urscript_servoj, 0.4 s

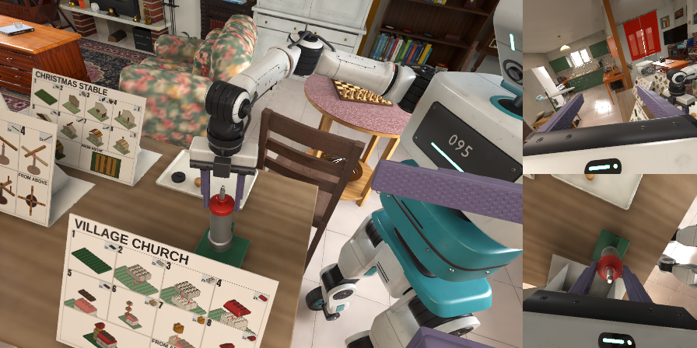R joints 98 22 -98 74 -81 87 155, 547 -119 235, 0 0 -100, -97 25 0, 59. L joints 50 61 1 130 -108 64 14, 494 239 608, 88 -47 -7, -47 -86 -19, 128. Torso joints 402. Base. Camera 610 307 727, -24 -70 -67, -97 21 13
servoj([1.7127, 0.3888, -1.7128, 1.2893, -1.4194, 1.5186, 2.7081]) # right
rq_move(138) # right
servoj([0.8658, 1.0712, 0.0127, 2.2692, -1.8799, 1.1245, 0.2362]) # left
rq_move(0) # left
set_torso([0.402])
set_base([0.000, 0.000, 0.0000])

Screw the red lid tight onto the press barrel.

servoj([1.7146, 0.3890, -1.7165, 1.2882, -1.4160, 1.5134, 2.8732]) # right
rq_move(150) # right
servoj([0.8674, 1.0711, 0.0116, 2.2696, -1.8802, 1.1252, 0.2371]) # left
set_base([0.000, 0.000, -0.0003])
